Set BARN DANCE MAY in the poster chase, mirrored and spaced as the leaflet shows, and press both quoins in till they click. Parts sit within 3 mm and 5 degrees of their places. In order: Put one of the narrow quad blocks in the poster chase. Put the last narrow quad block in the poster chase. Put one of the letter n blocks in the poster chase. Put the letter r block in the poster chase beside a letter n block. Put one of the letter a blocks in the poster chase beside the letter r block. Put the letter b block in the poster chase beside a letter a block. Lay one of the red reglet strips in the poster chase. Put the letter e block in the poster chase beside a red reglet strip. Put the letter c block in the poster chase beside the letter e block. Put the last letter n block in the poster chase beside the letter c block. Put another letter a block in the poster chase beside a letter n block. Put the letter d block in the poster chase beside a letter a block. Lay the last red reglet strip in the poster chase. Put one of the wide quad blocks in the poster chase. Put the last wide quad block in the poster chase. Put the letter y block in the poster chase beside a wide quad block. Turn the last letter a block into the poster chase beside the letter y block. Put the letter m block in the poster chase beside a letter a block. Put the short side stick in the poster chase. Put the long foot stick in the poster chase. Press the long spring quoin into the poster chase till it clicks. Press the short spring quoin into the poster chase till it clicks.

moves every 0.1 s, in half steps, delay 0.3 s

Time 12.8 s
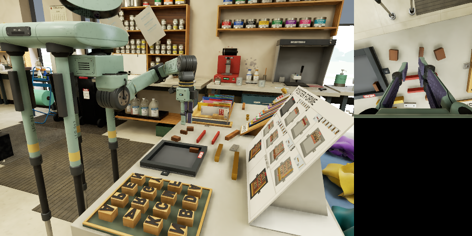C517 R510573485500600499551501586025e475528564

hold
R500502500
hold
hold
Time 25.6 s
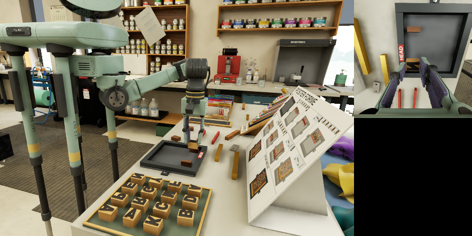C517 R516574433500600500405500531033e509520523

R500526500
R500526500
R502520501
R504514508
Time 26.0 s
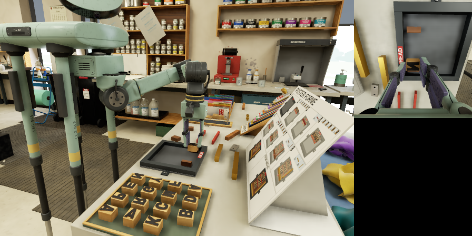C517 R516577433500600500405500531033e510521523

R505506516
R506502522
R506500519
R503500512
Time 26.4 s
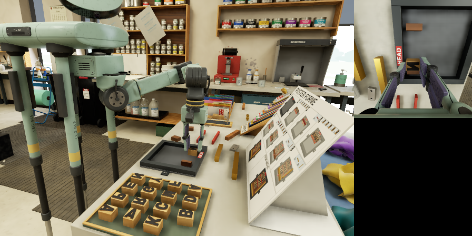C517 R517581433500600500405500531033e510523524

R501502506502500501510
R502502501500500500504
R500500500500500500500
hold
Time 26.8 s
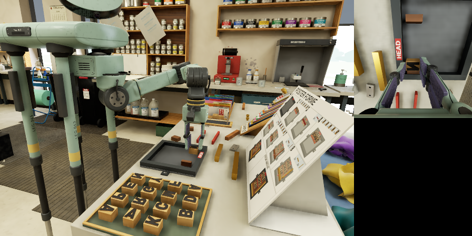C517 R518581437500600500405500531033e508524527

hold
hold
R500490500
R501478498500500500504
R499466494
